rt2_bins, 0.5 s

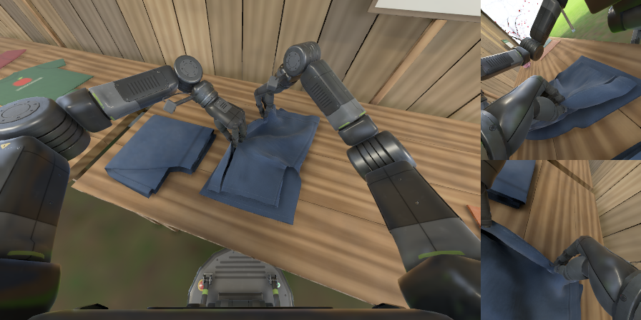R 633 -93 859, -10 -11 -99, 66 74 -15, 0, tips 15 41 125, 22 50 126, 7 50 126, -12 47 121, -28 49 109. L 478 18 875, -11 -19 -97, 48 85 -22, 0, tips 14 -42 124, 21 -51 126, 2 -50 126, -13 -47 122, -27 -49 110. Base. Head 0 47. Camera 147 0 1262, 56 0 -83, 0 -100 0

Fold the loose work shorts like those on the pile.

0 128 128 132 120 135 128 254 128 128 128 128 128 128 128 128 128 128 128 128 128 128 128 130 134 131 104 141 127 255 128 128 128 128 128 128 128 128 128 128 128 128 128 128 128 128 128 128 128 128
